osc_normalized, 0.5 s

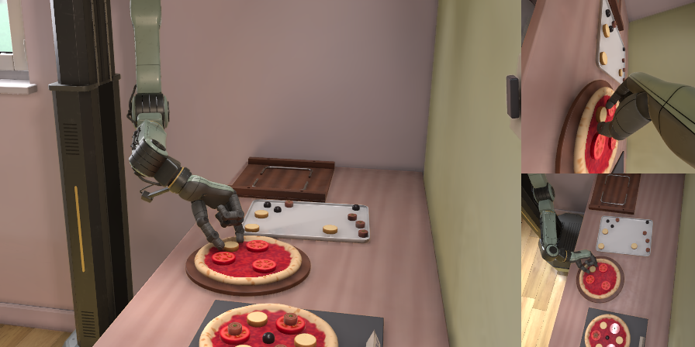R 415 -450 844, 49 -41 -77, 64 77 0, 21, tips 20 29 149, 20 86 150, 8 53 85, -14 49 75. Camera 703 -1716 1404, -16 94 -30, 99 17 0

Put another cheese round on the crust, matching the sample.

[0.025, 0.226, 0.181, -0.003, 0.015, 0.102, 0.48, -0.005, -0.026, 0.000, -0.001, 0.013, 0.000, 0.000, 0.000, 0.026, 0.000, -0.005, 0.022]
